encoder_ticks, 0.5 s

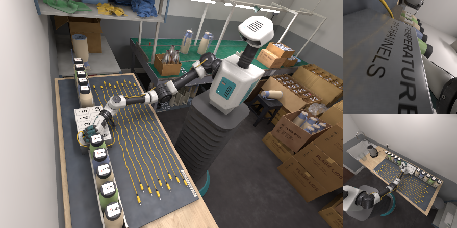R joints 41 19 56 84 -38 -141, 747 -317 116, 95 -20 -26, 25 95 19, 0, tips 17 37 106, 19 56 107, 6 45 62, -10 43 56, -22 42 51. Torso joints 427. Base. Camera 921 253 870, -61 -40 -68, -68 70 21
2517,2268,2686,3009,1621,443,0,17,37,106,19,56,107,6,45,62,-10,43,56,-22,42,51,427,0,0,2048

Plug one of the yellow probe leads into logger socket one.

2519,2279,2644,3121,1620,370,0,24,60,90,23,36,92,6,45,62,-10,43,55,-21,42,51,427,0,0,2048
